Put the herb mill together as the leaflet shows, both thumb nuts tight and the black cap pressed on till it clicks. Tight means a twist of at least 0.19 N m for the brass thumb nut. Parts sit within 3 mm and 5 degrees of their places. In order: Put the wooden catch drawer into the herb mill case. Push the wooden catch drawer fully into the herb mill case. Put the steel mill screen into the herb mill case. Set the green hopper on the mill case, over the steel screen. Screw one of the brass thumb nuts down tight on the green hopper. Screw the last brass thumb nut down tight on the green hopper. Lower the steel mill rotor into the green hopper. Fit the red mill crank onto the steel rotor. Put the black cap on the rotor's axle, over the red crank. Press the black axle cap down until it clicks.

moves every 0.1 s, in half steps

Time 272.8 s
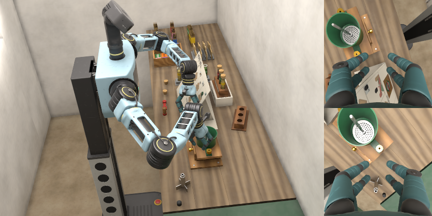C537 R521802571513598516576500436036t518474631i519526631m481526631r481474631e480741494 L507799633491593465404501528041t518529631i519471631m481472631r481529631e475744719

L442478514475500510500
L465488508
L483496504493500504500
L493500501
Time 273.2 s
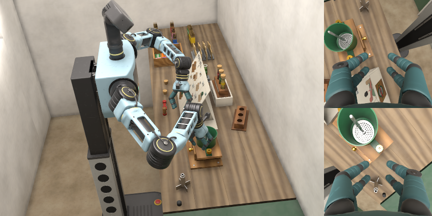C537 R521802571513598516576500436036t518474631i519526631m481526631r481474631e480741494 L500796634488589456404500527041t518529631i519471631m481471631r481529631e467742724

hold
hold
hold
hold
B497498500
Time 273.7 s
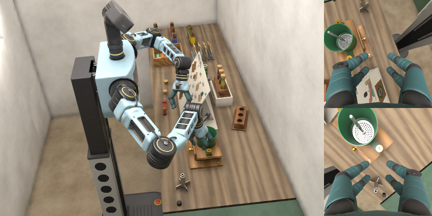C537 R521802571513598516576500436036t518474631i519526631m481526631r481474631e480741494 L499796634487588455404500527041t518529631i519471631m481471631r481529631e467742724

B489490500
L496500498 B477480500
B466471499
B460465499
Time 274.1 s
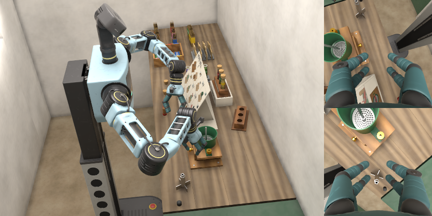C537 R513802563513598516576500435036t518474631i519526631m481526631r481474631e472741486 L492796627487588455404500527041t518529631i519471631m481471631r481529631e459742717

B458463499
B460465500
B466471500
B476479500
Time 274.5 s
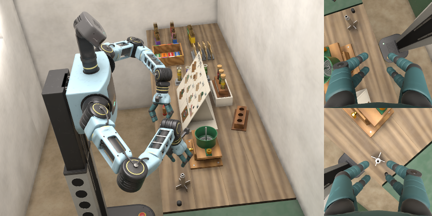C537 R495802545513598516576500435036t518474631i519526631m481526631r481474631e456741470 L474795609487588455404500528041t518529631i519471631m481471631r481529631e443742701

B488490499
hold
hold
hold
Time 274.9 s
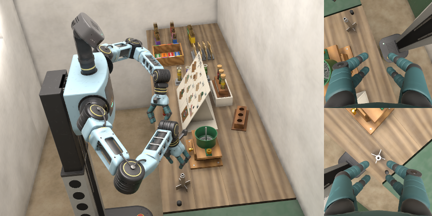C537 R495802544513598516576500435036t518474631i519526631m481526631r481474631e453741467 L473796608487588455404500528041t518529631i519471631m481471631r481529631e441742698

hold
hold
hold
hold
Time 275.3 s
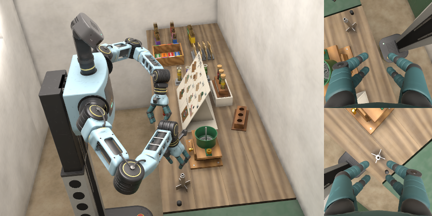C537 R494802544513598516576500435036t518474631i519526631m481526631r481474631e453741467 L473796607487588455404500528041t518529631i519471631m481471631r481529631e441742698

R500524500
R500548497
R500572497500498500500
R499584498
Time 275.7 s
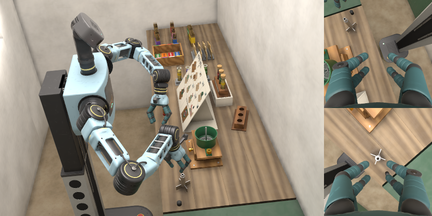C537 R495809543513598516576500436036t518474631i519526631m481526631r481474631e453743468 L473796608487588455404500528041t518529631i519471631m481471631r481529631e441742698

R499578498
R499562498
R499538498
hold
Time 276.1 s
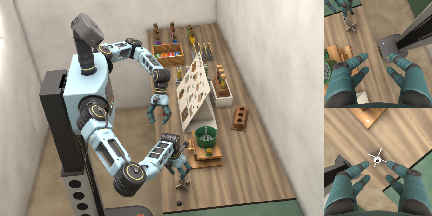C537 R495819543513598516577500436036t518474631i519526631m481526631r481474631e453747469 L473796608487588455404500528041t518529631i519471631m481471631r481529631e441742698

hold
hold
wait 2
R497518503
R497536505500502497500
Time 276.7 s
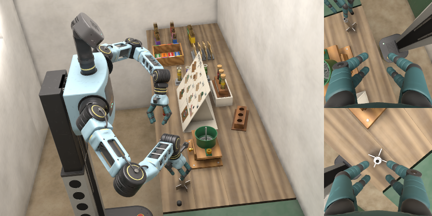C537 R495819543513598516577500436036t518474631i519526631m481526631r481474631e453747469 L473796608487588455404500528041t518529631i519471631m481471631r481529631e441742698

R497550505
R498556501
R498552501500502500500
R497546500
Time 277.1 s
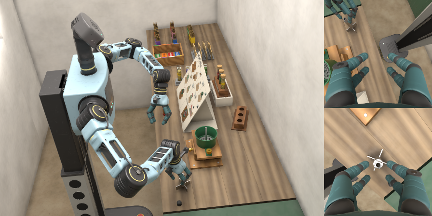C537 R495828544514598516576500435036t518474631i519526631m481526631r481474631e453751471 L473796608487588455404500528041t518529631i519471631m481471631r481529631e441742698

R497530500
R497516500
hold
hold
hold
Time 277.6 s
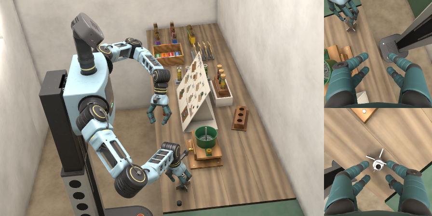C537 R495831544514598516576500435036t518474631i519526631m481526631r481474631e453752472 L473796608487588455404500528041t518529631i519471631m481471631r481529631e441742698

Rt500512500i500488500m500488500r500511500
hold
Rt500511500i500489500m500489500r500511500
Rr500504500
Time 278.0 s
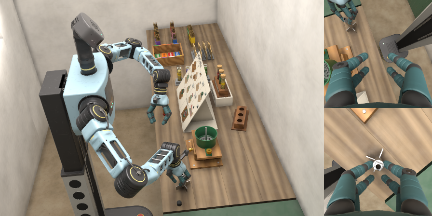C537 R495831544514598516576500435017t518484631i519517632m481515631r481484631e453752472 L473796608487588455404500528041t518529631i519471631m481471631r481529631e441742698

Rt500501499i500498499m500499499
Rt500509496i500485494m500488495r500511496
Rt500516492i500474487m500478488r500521489
R499498498t500518492i500472486m500477488r500523488
R498480501i500473487m500485492r500515492
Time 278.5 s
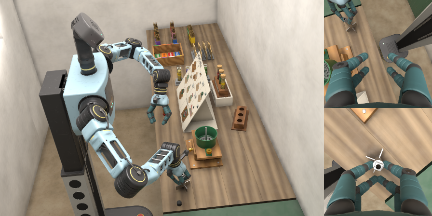C537 R495831544514598516576500435014t518485630i519516631m481504627r481493627e453752472 L473796608487588455404500528041t518529631i519471631m481471631r481529631e441742698

R500456503i500474488r500514493
R507430515500502500500t500516494m500487493
R513410528500506500500i500475488r500513493
R524398548500510500500t500515494m500488493
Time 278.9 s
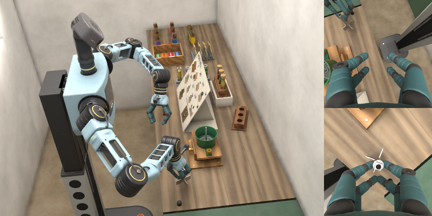C537 R496822546514598516575500434014t518486631i519516631m481504627r481493628e454749472 L473796608487588455404500528041t518529631i519471631m481471631r481529631e441742698

R531394560500512500500t500514494i500476489m500489494r500512494
R538390570500514500500i500477490r500511495
R539390575500514500500t500513495i500478490m500490495r500510495
R537390576500516500500
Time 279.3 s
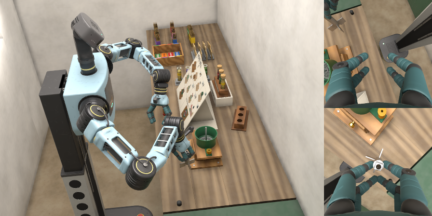C537 R501806555515598515571500429014t518486631i519516631m481504627r481493628e463748478 L473796608487588455404500528041t518529631i519471631m481471631r481529631e441742698

R538392577500516500500m500491495r500510495
R543400584502518499500i500479491m500491496r500509496
R547412591502518499500t500512495
R553432601502522499500
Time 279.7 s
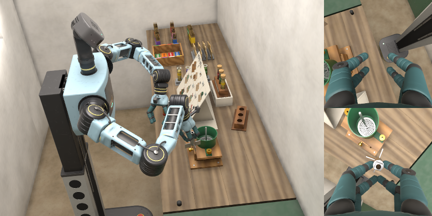C537 R509787570516598513563500422014t518486631i519516631m481504628r481493628e474745492 L473796608487588455404500528041t518529631i519471631m481471631r481529631e441742698

R556450612500522500500
R562470618499524498500
R562488618500524497500
R554512606500522497500
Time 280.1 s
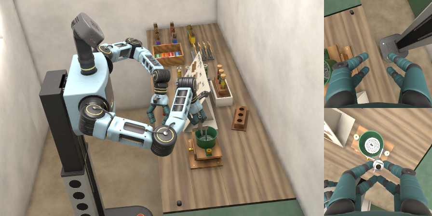C537 R519781588517598510552500414014t518486631i519516631m481504628r481493628e482741513 L473796608487588455404500528041t518529631i519471631m481471631r481529631e441742698

R545532585502518496500
R529544554502512496500
R515546527i500480492m500492496r500508496
R504536507
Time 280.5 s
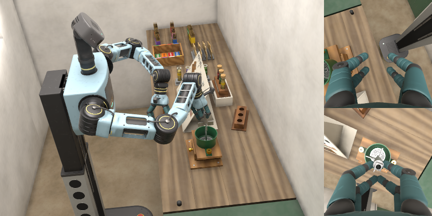C537 R525786600518598509544500410014t518486631i519516631m481504628r481493628e483741526 L473796608487588455404500528041t518529631i519471631m481471631r481529631e441742698

hold
R499508498502500499500
hold
Rt500511496i500480491
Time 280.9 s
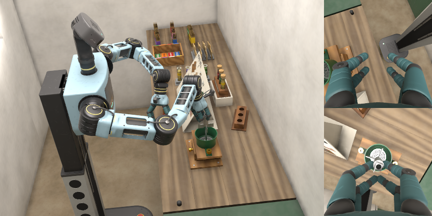C537 R525789600519598509544500410014t518486631i519517632m481504628r481493628e483742526 L473796608487588455404500528041t518529631i519471631m481471631r481529631e441742698

hold
R499502498500502500500
R500504497499504498500
R500508497497504500500m500493496
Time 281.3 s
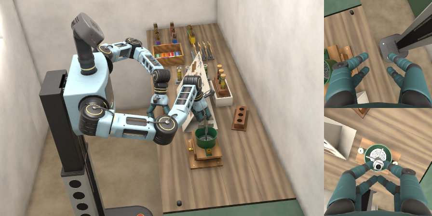C537 R525789600519598509544500410015t518485631i519516631m481504628r481493628e483742526 L473796608487588455404500528041t518529631i519471631m481471631r481529631e441742698

R499510498
R499510498
R497510500
R497508500
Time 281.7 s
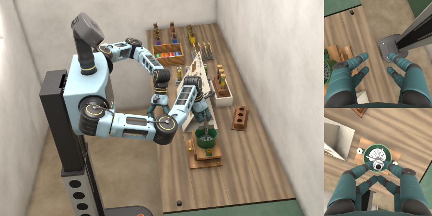C537 R526791600519598508543499409015t518485631i519516631m481505628r481493628e482742527 L473796608487588455404500528041t518529631i519471631m481471631r481529631e441742698

R497508500
R497508500
R497510497
R497508497
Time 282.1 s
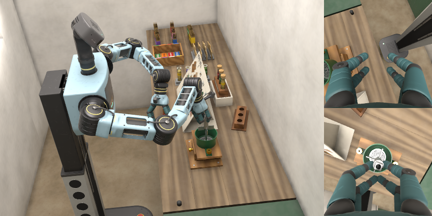C537 R526792600519598508543499410015t518485631i519516631m481505628r481493628e482743527 L473796608487588455404500528041t518529631i519471631m481471631r481529631e441742698

hold
hold
hold
R497520500
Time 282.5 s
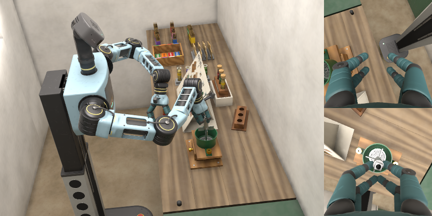C537 R525793600519598508543499410015t518485631i519516631m481505628r481493628e482743527 L473796608487588455404500528041t518529631i519471631m481471631r481529631e441742698

R497542500
R497562500
R499572498
R499572498
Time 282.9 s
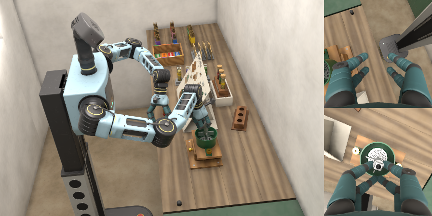C537 R525801600519598508542499409015t518485631i519516631m481505628r481493628e481746527 L473796608487588455404500528041t518529631i519471631m481471631r481529631e441742698

R499564498
R497552497
R499538498
R499522498
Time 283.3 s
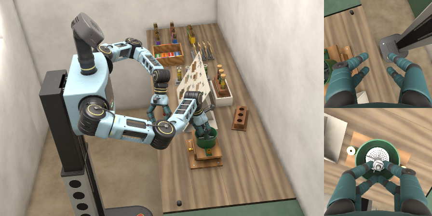C537 R525811600519598508543499410014t518485631i519516631m481505628r481493628e480750528 L473796608487588455404500528041t518529631i519471631m481471631r481529631e441742698

hold
R499504498
hold
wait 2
Rt500506498i500489496m500496498r500504498 L499504511500492500500
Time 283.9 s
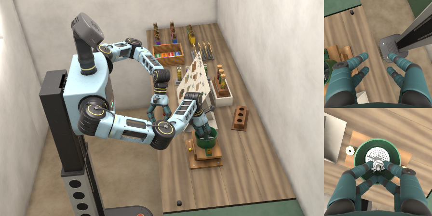C537 R525812600519598508543499410015t518485631i519516631m481505628r481493628e479750528 L473796608487588455404500528041t518529631i519471631m481471631r481529631e441742698

Rt500499500i500499500m500499500r500499500 L500508526500482500500
Rt500498500i500502500m500502500r500498500 L501514546500470500500
R497498500t500496500i500504500m500504500r500496500 L502518558501460502500
R497480500t500491499i500510499m500514501r500489501 L502520568501454502500
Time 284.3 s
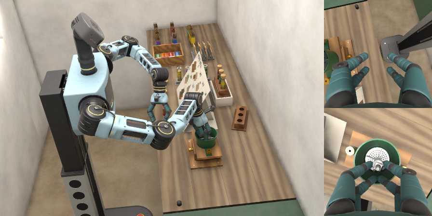C537 R526811600519598508543499409020t518482631i519518632m481507628r481490628e479750528 L473797614493588454401500514041t518529631i519471631m481471631r481529631e434740702

R495464494t500491499m500516502r500487502 L503522573503452500500
R484456474502498496500t500495500i500505500m500514503r500488502 L503522573503452500500
R468464449505496493500m500509502r500492502 L503522573503452500500
R451486426507494489500 L502520571501452502500
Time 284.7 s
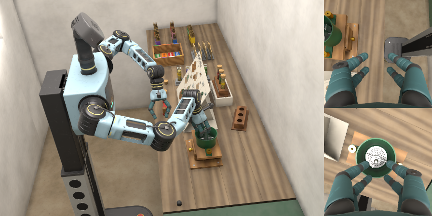C537 R524806598520598508543499410035t518474631i519526631m481521630r481478630e480749522 L474800624504589454401499490041t518529631i519471631m481471631r481529631e423734707

R439510405508492488500m500503501 L503520570501450502500
R432528396508492488500 L505522571503450500500
R429536393508492488500r500499500 L503522573503450500500
R429538393508492488500m500501500 L503522573503452500500
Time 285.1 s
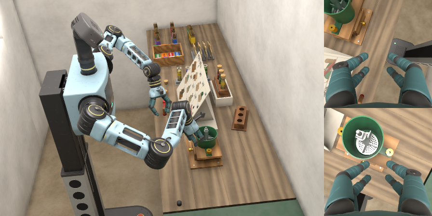C537 R514808581528595515547500412035t518474631i519526631m481525631r481475631e475751501 L476804638517589458409498459041t518529631i519471631m481471631r481529631e414727709

R429540393507492486500 L503520573503452500500
R429540393507490486500 L503520573503452500500
R430538394507490486500 L503522573501450502500
R434534402508492488500 L505522571500450500500
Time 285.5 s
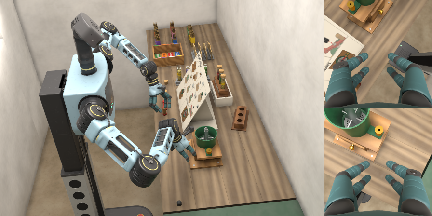C537 R505813566534592520551500414035t518474631i519526631m481525631r481475631e463751481 L477807649526590464421498439041t518529631i519471631m481471631r481529631e407722709

R441530414507494489500 L505522571502450499500
R454526432506494492500 L505522571503452500500
R466520450503496495500 L504522574503452500500
R480512470 L506522573501452502500
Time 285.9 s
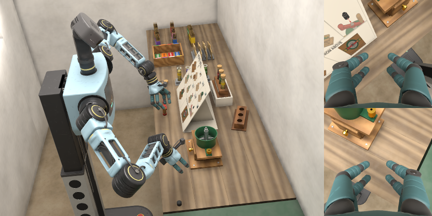C537 R496818552539589525554500416035t518475631i519526631m481526631r481475631e451747468 L478811662536590474444499417041t518529631i519471631m481471631r481529631e404719709

L506522573501450502500
L505522571503450500500
L505522571503450500500
L505520571503450500500
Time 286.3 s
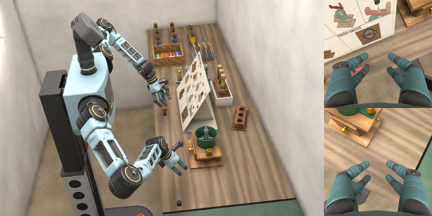C537 R494818550539588525555500416035t518475631i519526631m481526631r481475631e449747467 L479814674541590486469499405041t518529631i519471631m481471631r481529631e403717708

L506524570501452502500
L505534566501456502500
L505546556503462500500
L504552539503472500500
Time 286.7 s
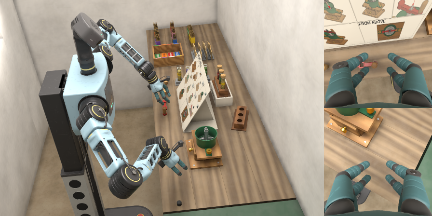C537 R494818550539588525555500416035t518475631i519526631m481526631r481475631e449747467 L480819686542591497494499400041t518529631i519471631m481471631r481529631e404719709

L502548522
L499534508
hold
hold
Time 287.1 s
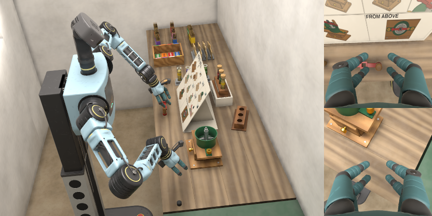C537 R495818550539588525555500416035t518475631i519526631m481526631r481475631e449747467 L481825688542591500501500400041t518529631i519471631m481471631r481529631e406723709

hold
hold
L499518496
L498534494
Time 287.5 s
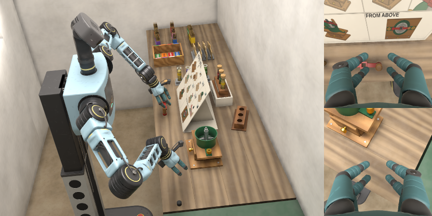C537 R494818550539588525555500416035t518475631i519526631m481526631r481475631e449747467 L480827688542591501501500400041t518529631i519471631m481471631r481529631e407723709

L498550494
L499554496
L500552497
L499546498
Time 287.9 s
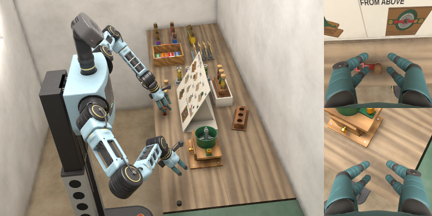C537 R495818550539588525555500416035t518475631i519526631m481526631r481475631e449747467 L481834688542591500501500400041t518529631i519471631m481471631r481529631e410728709

L499530498
hold
L497506500
hold
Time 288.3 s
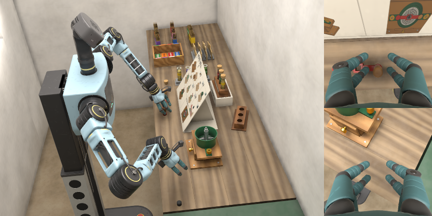C537 R494818550539588525554500416035t518475631i519526631m481526631r481475631e449747467 L480838688542591501501500400041t518529631i519471631m481471631r481529631e412730708

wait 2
Lm500508501r500492501
Lm500514497r500486497
Lm500514497r500486497
Lm500514496r500486496
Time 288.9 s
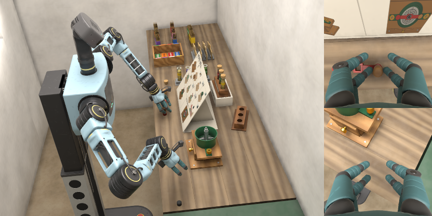C537 R495818550539588525555500416035t518475631i519526631m481526631r481475631e449747467 L480838688542591501501500400041t518529631i519471631m481480630r481520630e412730708

Lm500513495r500487495
Lm500513495r500487495
Lm500513495r500487495
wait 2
L499478498
L502456493
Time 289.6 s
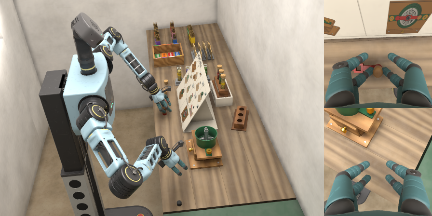C537 R495818550539589525555500416035t518475631i519526631m481526631r481475631e449747467 L480837688542591501501500400041t518529631i519471631m481484629r481516629e412730708

L510432471
L518424443
L529420416
L537424397
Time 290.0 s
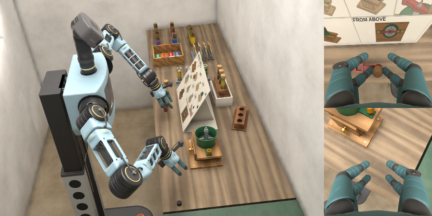C537 R494818550539588525554500416035t518475631i519526631m481526631r481475631e449747467 L484824678542591501501500400041t518529631i519471631m481483630r481516629e410726709

L543428386499498498500
L544430380
L544430380e566534489
L541430380e578538482
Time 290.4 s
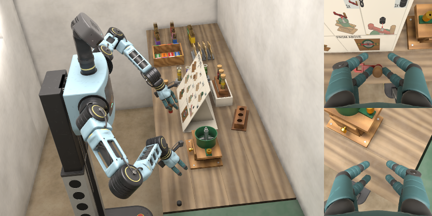C537 R495818550539589525554500416035t518475631i519526631m481526631r481475631e449747467 L490814662542591501502500400041t518529631i519471631m481483630r481516629e417731708

L544430380e589540476
L542430382500498500500e598542465
L542430379e606540456
L544430380e613532445
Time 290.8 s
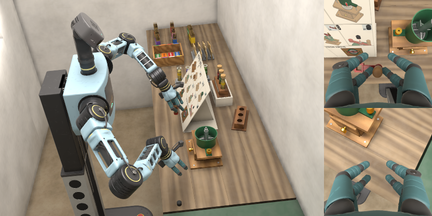C537 R495818550539589525554500416035t518475631i519526631m481526631r481475631e449747467 L499801640542591501503499400041t518529631i519471631m481483630r481516629e432737703

L544432380
L545434379
L551440380502498499500
L559446381
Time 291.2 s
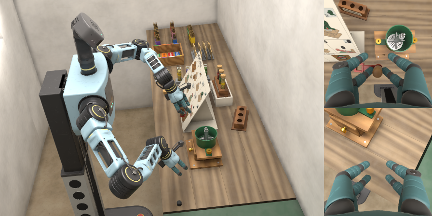C537 R495818550539589525554500416035t518475631i519526631m481526631r481475631e449747467 L507790620542591502504500400041t518529631i519471631m481483630r481516629e451741691

L572458383499496498500
L580470387
L588482390499496498500
L592492395
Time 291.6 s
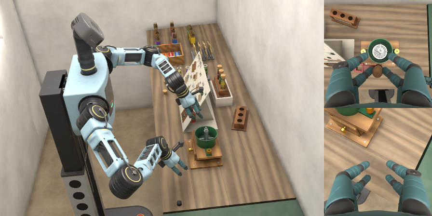C537 R495818550539589525554500416035t518475631i519526631m481526631r481475631e449747467 L519785604542591502506500400041t518529631i519471631m481483630r481516629e466742673

L590506405
L578518419500498497500
L553532445
L530538470
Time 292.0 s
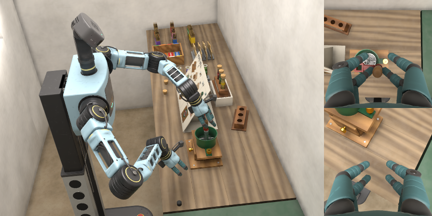C537 R495818550539588525554500416035t518475631i519526631m481526631r481475631e449747467 L533788589542591504507500400041t518529631i519471631m481483630r481516629e474741655

L511532491
L503520500
L500510503499500498500
hold
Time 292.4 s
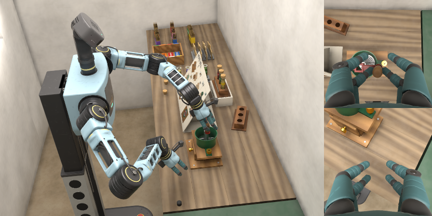C537 R495818550539588525555500416035t518475631i519526631m481526631r481475631e449747467 L534791588543590503507500400041t518529631i519471631m481483630r481516629e474743653

hold
hold
hold
hold
L497500503
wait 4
L500502503502496499500
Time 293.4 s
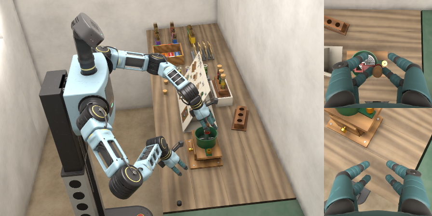C537 R495818550539588525554500416035t518475631i519526631m481526631r481475631e449747467 L534791588543590503507500400041t518529631i519471631m481483630r481516629e473743654

L500506503500492497500
L500510503500492497500
L498514501
L498514501
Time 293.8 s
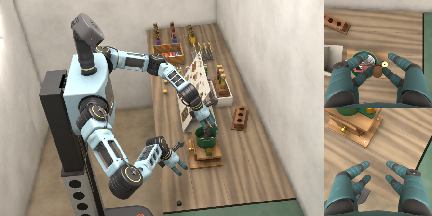C537 R495818550539588525554500416035t518475631i519526631m481526631r481475631e449747467 L534792589544590505511500401041t518529631i519471631m481483630r481516629e473743653

L498514501
L498514501
L498514501
L497514500
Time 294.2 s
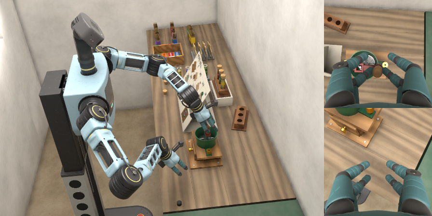C537 R495818550539588525555500416035t518475631i519526631m481526631r481475631e449747467 L534795589544590505511500401041t518529631i519471631m481483630r481516629e473744653

L497514500
L497514500
L498514501
L497514503
